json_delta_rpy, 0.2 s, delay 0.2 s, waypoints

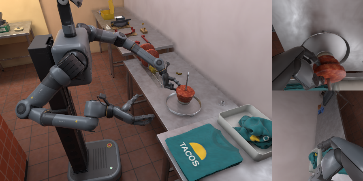R 360 -426 1200, 92 39 8, 38 -82 -42, 96, tips 17 -13 122, 29 106 123, 6 107 125, -18 107 121. L 704 4 947, 67 -73 -16, 27 4 96, 15, tips 16 -25 123, 26 -70 125, 6 -44 67, -13 -41 60. Base. Camera 225 -1040 1775, 13 78 -61, 98 -18 -2

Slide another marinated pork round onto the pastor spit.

{"right": {"position": {"x": -0.5, "y": -0.3, "z": 0.3}}, "left": {"position": {"x": -12.2, "y": 13.6, "z": -8.4}, "rotation": {"roll": 1.8, "pitch": 2.2, "yaw": 0.0}, "thumb": {"thumb_x": 0.0, "thumb_y": 0.9, "thumb_z": 0.1}, "index": {"index_x": -0.5, "index_y": 1.6, "index_z": -0.5}, "middle": {"middle_x": 0.0, "middle_y": 0.5, "middle_z": 6.5}, "ring": {"ring_x": 0.0, "ring_y": 1.2, "ring_z": 6.5}}}
